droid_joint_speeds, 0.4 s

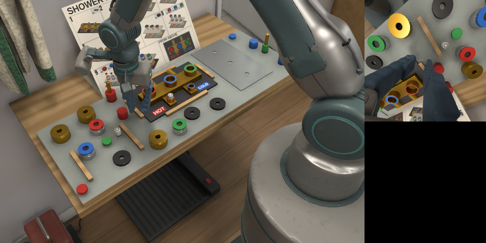R joints -22 37 109 0 33 69, 514 193 89, 0 1 -100, 74 68 1, 23. Torso joints 185. Camera -152 469 773, 57 -38 -73, -58 -81 -4

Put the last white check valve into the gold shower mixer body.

[-0.27, 0.19, -0.29, -0.02, 0.12, 1.64, 0.75, 0.000]
